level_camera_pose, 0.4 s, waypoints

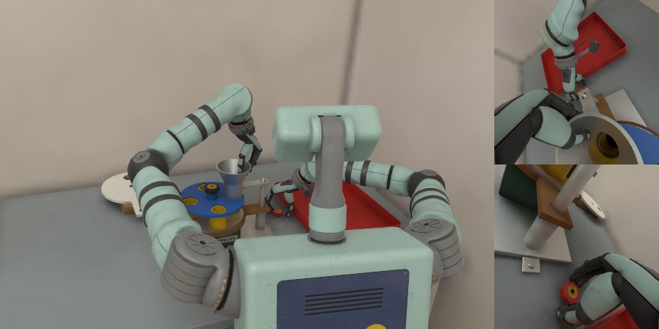R 133 794 1260, -3 100 -1, -91 -2 41, 38, tips 13 14 105, 20 65 106, 6 65 105. L 20 618 1176, -28 93 -25, -69 -38 -61, 0, tips 13 -31 105, 21 -43 105, 5 -43 106. Base. Camera 812, 2 45 89, 100 -5 0
R533699565497600499409498541038t500500500i500500500m500500500 L505654544472593475431462439000t500500500i500500500m500500500 B500500500

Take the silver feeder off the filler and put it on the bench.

R533695565497600499409498541039 Lt506465478i494520490m498516489
